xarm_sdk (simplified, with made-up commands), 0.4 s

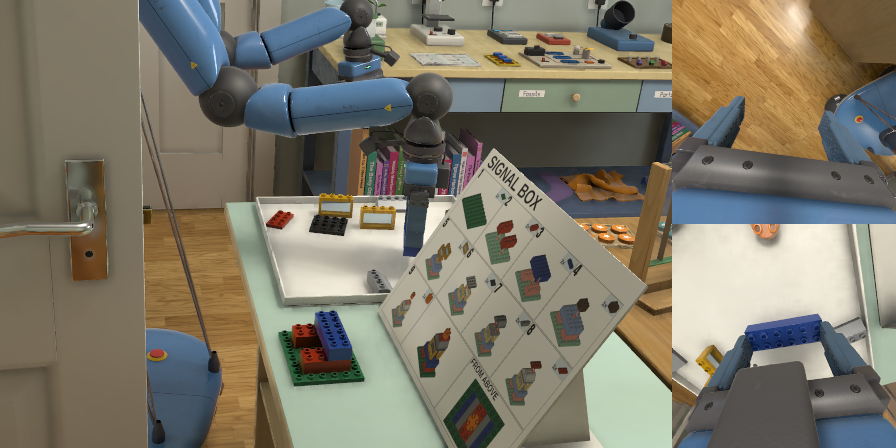R 607 -279 76, 0 0 -100, -5 -100 0, 89. L 522 342 80, 14 0 -99, -68 -73 -10, 94. Base. Camera 470 -1627 673, 0 91 -41, 100 3 7
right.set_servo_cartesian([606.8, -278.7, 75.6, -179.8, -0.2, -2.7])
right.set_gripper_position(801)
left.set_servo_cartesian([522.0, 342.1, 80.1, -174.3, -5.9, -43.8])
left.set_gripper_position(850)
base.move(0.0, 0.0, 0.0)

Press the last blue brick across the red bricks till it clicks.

right.set_servo_cartesian([554.2, -379.8, 107.0, -179.8, 0.1, -2.8])
right.set_gripper_position(710)
left.set_servo_cartesian([521.5, 341.5, 80.8, -174.2, -5.9, -43.8])
base.move(-0.1, 0.0, 0.0)
